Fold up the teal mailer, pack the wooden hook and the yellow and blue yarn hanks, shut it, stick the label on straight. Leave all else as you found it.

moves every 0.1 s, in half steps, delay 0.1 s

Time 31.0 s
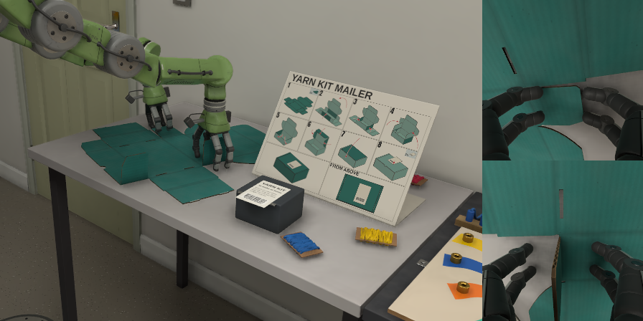C523 R484657613499600503441497581080t518452647i518548647m482548647r482452647e432573560 L441659670521598495461513591047t519532631i518468630m482469630r482535631e370581629

L516476494510466486500r500494499
L520466493502462494500
L524456487496466500500r500495499
Ri500502501 L527452475490476506500t500496499r500499500
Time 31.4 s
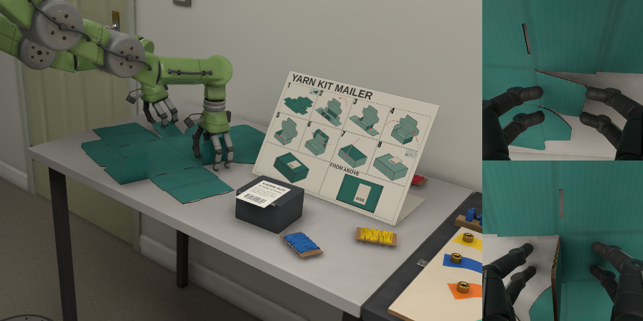C523 R484657613499600503441497581080t518452647i518548646m482548647r482452647e432573560 L443654670529596506443512582050t519535631i518468630m482469630r482531630e363587621

L531456465488490510500r500502500
L535470455490508516500t500494499
L537484445492518516500t500494500r500503501
L542490439496516512500
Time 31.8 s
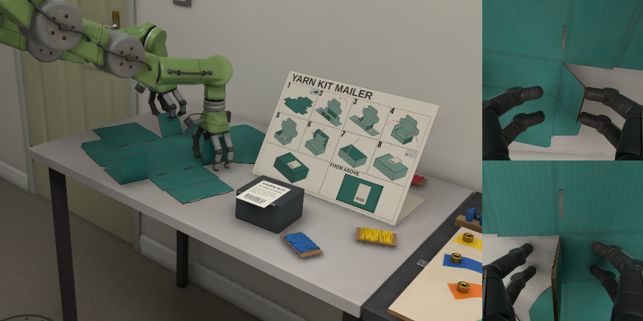C523 R484657613499600503441497581080t518452647i518548646m482548646r482452646e432573560 L449645662520598501438512578047t519531630i518468630m482469630r482531630e370582622

L544504435498510506500r500501500
L544524437498506502500
L541540445t499500500
L533550457t500501500
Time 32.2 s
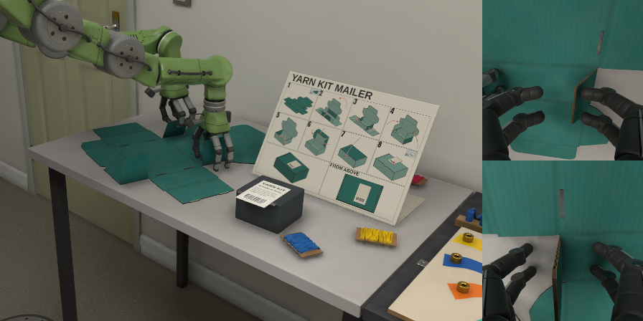C523 R484657613499600503441497581081t518452647i518549646m482548646r482452646e432573560 L457646650516599499443510581045t519529630i518468630m482469630r482532630e378578619

L523550471t500501500
L516546482t500501500
Ri500501502 L508536490t500501500
L504520496
